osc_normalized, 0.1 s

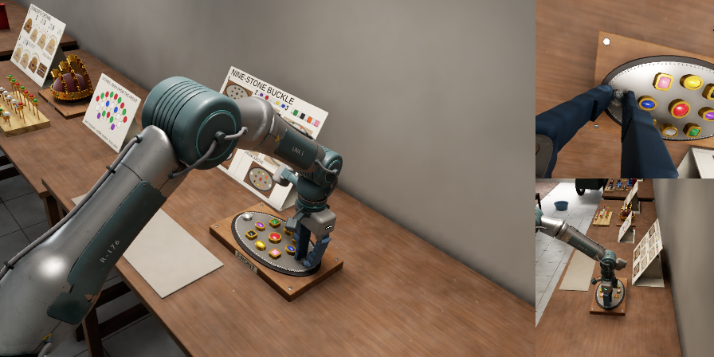R 673 -77 52, -1 2 -100, 30 95 1, 21. Base. Camera -77 -452 785, 71 46 -54, 58 -81 7

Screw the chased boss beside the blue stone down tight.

[0.009, -0.010, 0.000, -0.002, 0.003, -0.321, 0.64, 0.000, 0.000, 0.000]
